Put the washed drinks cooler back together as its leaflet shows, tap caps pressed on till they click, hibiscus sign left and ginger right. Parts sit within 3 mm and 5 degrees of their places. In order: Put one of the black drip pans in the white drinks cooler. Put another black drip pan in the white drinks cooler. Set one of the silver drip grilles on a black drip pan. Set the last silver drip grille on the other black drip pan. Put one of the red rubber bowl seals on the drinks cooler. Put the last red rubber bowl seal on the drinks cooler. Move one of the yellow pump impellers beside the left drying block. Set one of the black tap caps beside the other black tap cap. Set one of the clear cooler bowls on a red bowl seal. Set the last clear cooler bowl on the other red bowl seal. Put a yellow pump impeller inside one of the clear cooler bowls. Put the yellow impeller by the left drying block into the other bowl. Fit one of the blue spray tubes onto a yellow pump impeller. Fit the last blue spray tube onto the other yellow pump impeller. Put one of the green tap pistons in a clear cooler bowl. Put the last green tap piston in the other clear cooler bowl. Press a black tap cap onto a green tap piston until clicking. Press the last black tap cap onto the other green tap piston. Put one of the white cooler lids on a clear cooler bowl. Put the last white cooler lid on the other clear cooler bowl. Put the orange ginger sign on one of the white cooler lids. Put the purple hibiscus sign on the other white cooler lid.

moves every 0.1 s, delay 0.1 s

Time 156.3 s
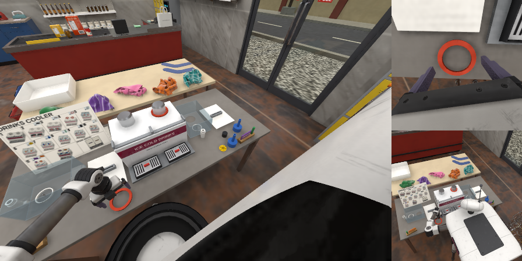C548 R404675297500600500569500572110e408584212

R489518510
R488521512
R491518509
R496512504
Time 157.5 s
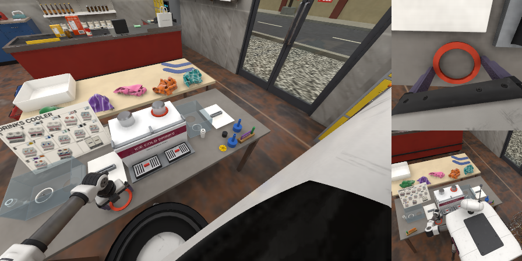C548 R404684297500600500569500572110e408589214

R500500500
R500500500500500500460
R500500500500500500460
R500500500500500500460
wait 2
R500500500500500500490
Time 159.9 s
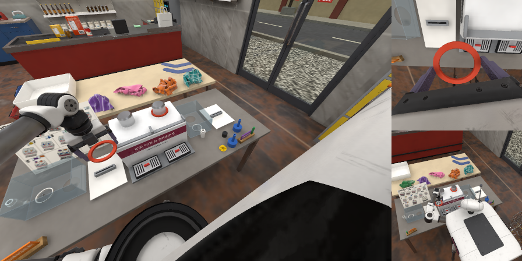C548 R403614329501600500569500572106e405554238

R497487567
R497493568
R497500568
R497505567
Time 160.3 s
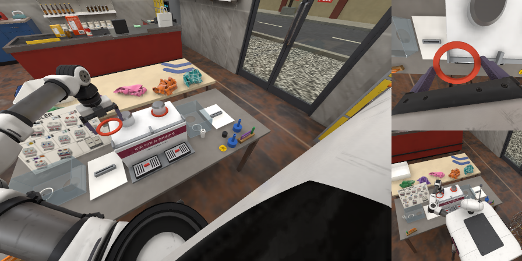C548 R402608356501600499569500572106e407553266

R497511560
R497516550
R497520534502500502500
R497522520
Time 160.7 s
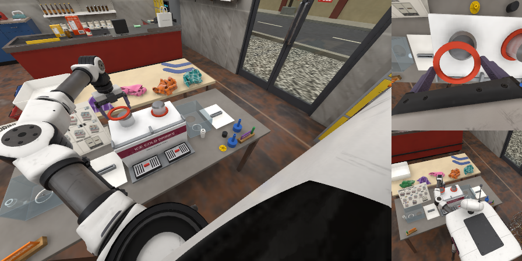C548 R401612381501600499569500572106e417558293

R497515508501500501500
hold
hold
hold
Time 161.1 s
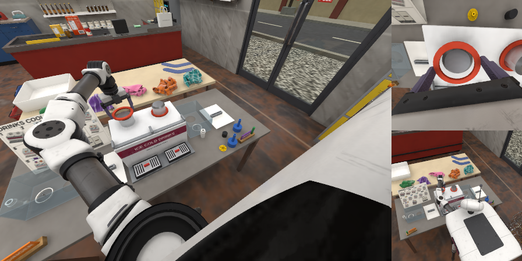C548 R400618386500600500569500572106e419562297

R500506501
R500512503
R500513502
R500511501
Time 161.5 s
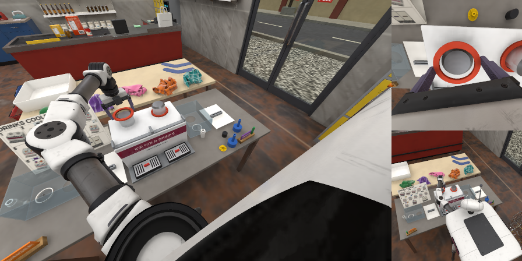C548 R400620386500600500569500572106e419563298

R499515500
R499522500
R500527500
R500526500
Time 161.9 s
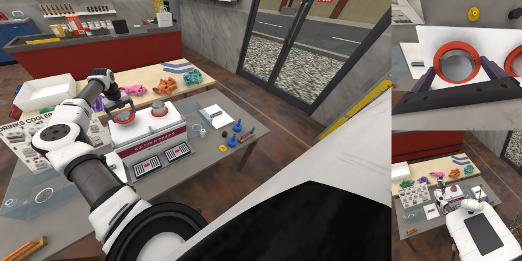C548 R400627387500600500569500572106e419567298

R500519500
R500511500
R500505500
hold
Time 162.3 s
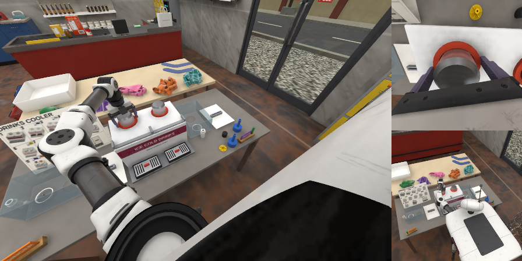C548 R400635387500600500569500572106e419571298

hold
R500501500500500499514
hold
R503500497
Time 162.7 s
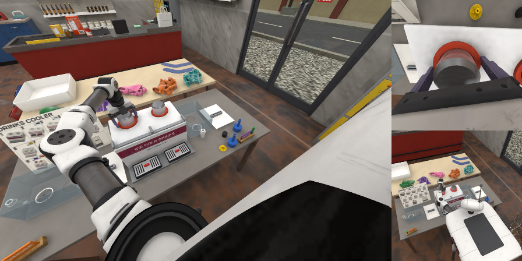C548 R400635387500600500569500572106e419571299

R508499492500500500500
R510493490
R505483494
R502473498
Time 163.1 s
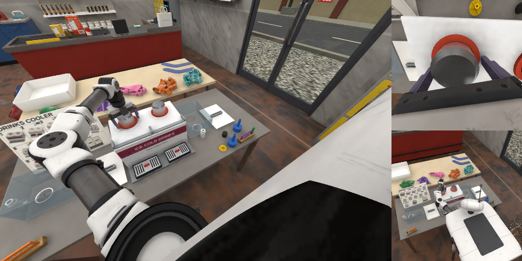C548 R403633384500600500569500572110e417570295

R501465500
R501461498500503500500
R503463495499508500500
R505470492499512500500
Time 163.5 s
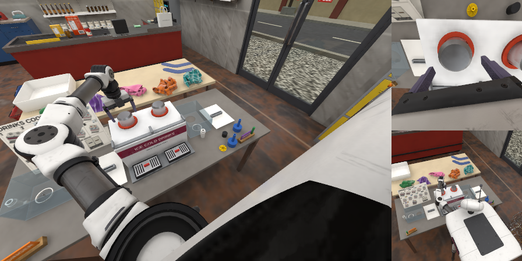C548 R403619383500600500572500570110e417563294

R507478489500513500500
R506486490500511500500
R504493495
hold
